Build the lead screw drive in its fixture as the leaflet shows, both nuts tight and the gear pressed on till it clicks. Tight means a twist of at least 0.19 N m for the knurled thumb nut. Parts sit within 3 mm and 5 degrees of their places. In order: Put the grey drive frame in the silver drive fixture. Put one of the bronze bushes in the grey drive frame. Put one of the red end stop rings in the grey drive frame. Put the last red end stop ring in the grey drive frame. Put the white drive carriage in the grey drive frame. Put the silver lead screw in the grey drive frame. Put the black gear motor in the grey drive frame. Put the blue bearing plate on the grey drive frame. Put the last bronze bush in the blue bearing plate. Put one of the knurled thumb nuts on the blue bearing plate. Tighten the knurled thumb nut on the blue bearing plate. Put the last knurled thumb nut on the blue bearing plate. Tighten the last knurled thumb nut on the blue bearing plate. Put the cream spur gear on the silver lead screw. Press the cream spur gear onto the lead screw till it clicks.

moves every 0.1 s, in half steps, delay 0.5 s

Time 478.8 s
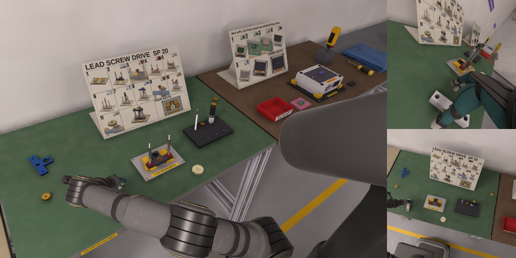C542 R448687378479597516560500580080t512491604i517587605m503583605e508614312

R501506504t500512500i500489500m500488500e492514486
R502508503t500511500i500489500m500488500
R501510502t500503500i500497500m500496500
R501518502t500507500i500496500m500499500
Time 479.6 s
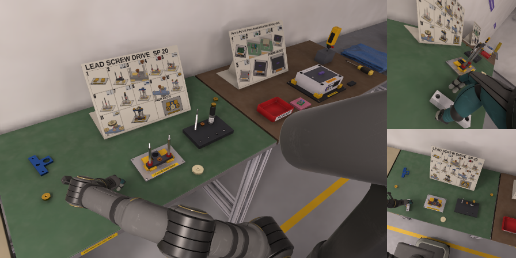C542 R448688379479597516560500580047t513509605i517568606m503568606e507616310

R501506502t500511500m500489500
Rt500504500i500494500m500494500
Rt500504500i500495500m500495500
Rt500505499i500496499m500497499
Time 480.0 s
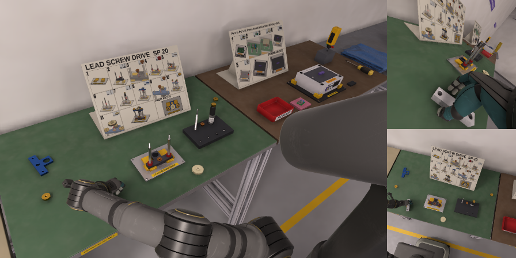C542 R448693379479597516560500580037t513514605i517562606m503563606e506618310

Rt501513496i500492497m500495498
Rt502519493i500489496m500494497
hold
hold
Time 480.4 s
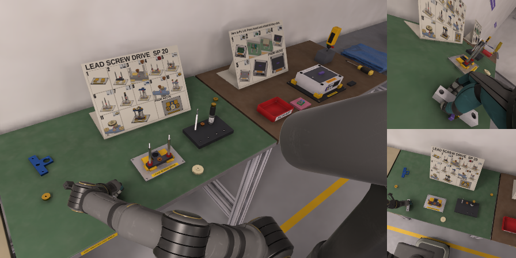C542 R448694379479597516560500580019t513523605i517555606m503555606e505619310

Rm501494497
R502498503
hold
hold
hold
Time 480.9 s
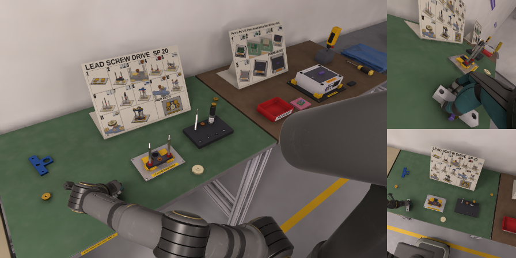C542 R448694379479597516560500580017t513525604i518554605m503554605e505619310

R504464505499494498500
R506426511499486498500
R518384526499464498500e564422516
R535366544499442498500e595398532
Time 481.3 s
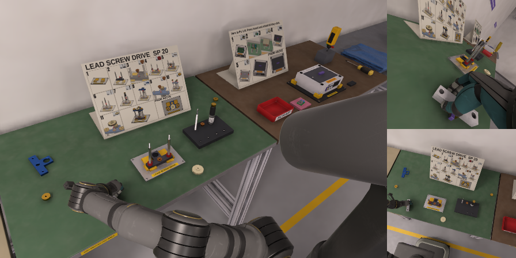C542 R448694379479597516560500580017t513525604i518554605m504554605e505619310

R554368564499422496500e624386552
R568382582499410496500
R576402593499404496500
R580420600499402496500
R581436599499410496500
